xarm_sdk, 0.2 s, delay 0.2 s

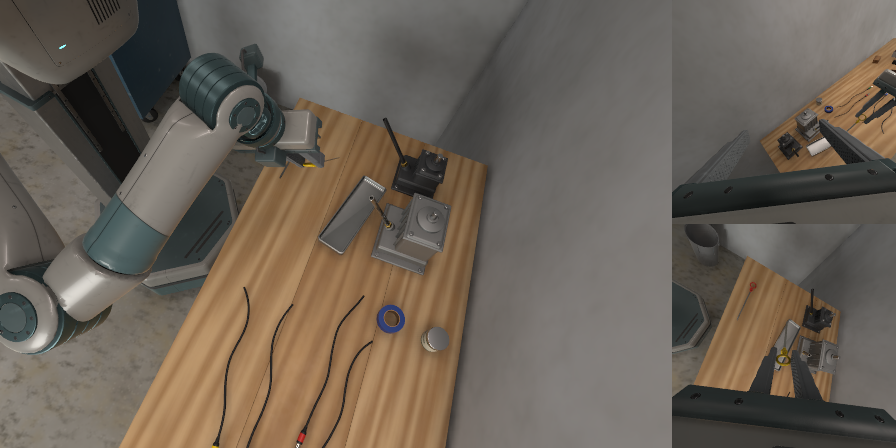R 604 -9 280, 23 48 -85, 88 27 39, 26. L 557 296 519, 80 -23 -55, -36 -92 -14, 128. Camera 752 -353 807, -8 44 -90, 87 47 15
right.set_servo_cartesian([603.7, -8.9, 280.5, 155.3, -21.5, 116.4])
right.set_gripper_position(174)
left.set_servo_cartesian([556.6, 296.1, 519.1, -165.4, -55.4, -33.4])
left.set_gripper_position(850)

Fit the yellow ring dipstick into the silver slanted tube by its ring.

right.set_servo_cartesian([618.9, -5.8, 333.8, 152.0, -1.8, 118.6])
right.set_gripper_position(0)
left.set_servo_cartesian([556.4, 296.2, 519.2, -165.3, -55.4, -33.5])
